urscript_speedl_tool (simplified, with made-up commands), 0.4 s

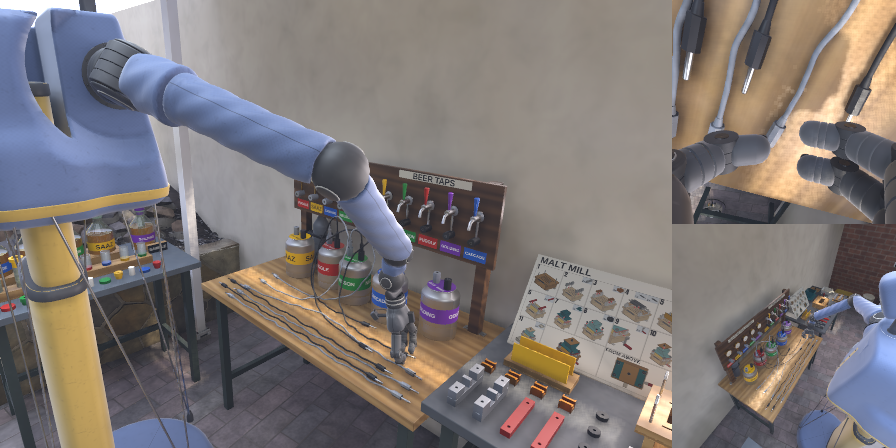R 229 790 1116, 21 98 -6, 42 -4 91, 22, tips 0 -23 159, 15 21 160, -15 22 160. Base. Camera 845, 1 31 95, 100 -2 0

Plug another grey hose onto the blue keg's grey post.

speedl(in_tool([-0.003, -0.004, 0.020, 0.06, -0.02, 0.26]), a=5)
rq_move(218)
set_thumb([0.000, 0.000, 0.000])
set_index([0.000, 0.000, 0.000])
set_middle([0.000, 0.000, 0.000])
set_base([0.000, 0.000, 0.000])
